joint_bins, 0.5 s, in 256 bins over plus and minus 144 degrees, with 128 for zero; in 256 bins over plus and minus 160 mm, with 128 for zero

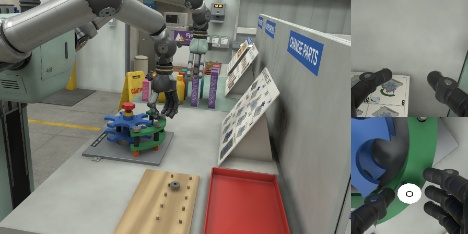R joints 119 1 -112 91 -68 29 127, 501 47 117, 0 0 -100, 61 79 0, 34, tips 0 -26 145, 23 24 146, 0 26 146, -23 24 146. L joints 137 33 -139 83 -75 40 39, 589 327 214, 0 -1 -100, 0 100 -1, 41, tips 0 30 145, 23 -102 129, 0 -28 146, -23 -100 131. Torso joints 672. Base. Camera 704 -1021 495, -13 93 -34, 98 16 6

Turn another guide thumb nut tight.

134 126 120 130 139 133 80 72 128 128 128 128 128 128 128 128 128 128 128 128 128 128 128 128 128 128 128 83 128 128 128 128 128 128 128 128 128 128 128 128 128 128 128 128
